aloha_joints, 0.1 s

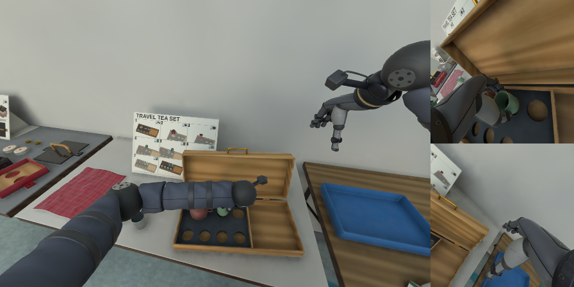R joints 83 55 -47 107 -112 101 -139, 541 -284 389, 0 0 -100, 100 0 0, 96, tips 15 -12 123, 21 106 124, 4 106 125, -13 107 122, -28 104 102. L joints 66 8 -88 93 33 -108 115, 512 -7 74, 0 0 -100, -81 -59 0, 41, tips 14 -17 124, 23 -74 125, 6 -74 125, -10 -43 56, -22 -41 51. Torso joints 709. Base. Camera 138 5 636, 81 4 -59, 5 -100 0
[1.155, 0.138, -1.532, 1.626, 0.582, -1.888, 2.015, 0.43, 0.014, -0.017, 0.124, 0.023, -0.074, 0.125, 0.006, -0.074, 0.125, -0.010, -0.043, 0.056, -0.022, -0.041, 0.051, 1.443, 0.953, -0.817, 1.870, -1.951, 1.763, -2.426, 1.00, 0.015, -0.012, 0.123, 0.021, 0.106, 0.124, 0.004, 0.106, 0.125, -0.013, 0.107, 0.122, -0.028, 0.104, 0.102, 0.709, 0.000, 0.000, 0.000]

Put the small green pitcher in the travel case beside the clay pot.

[1.151, 0.138, -1.534, 1.624, 0.579, -1.885, 2.015, 0.28, 0.015, -0.032, 0.122, 0.023, -0.067, 0.124, 0.006, -0.068, 0.124, -0.010, -0.042, 0.056, -0.021, -0.041, 0.051, 1.443, 0.952, -0.817, 1.870, -1.951, 1.763, -2.426, 1.00, 0.015, -0.012, 0.123, 0.021, 0.106, 0.124, 0.004, 0.106, 0.125, -0.013, 0.107, 0.122, -0.028, 0.104, 0.102, 0.709, 0.000, 0.000, 0.000]
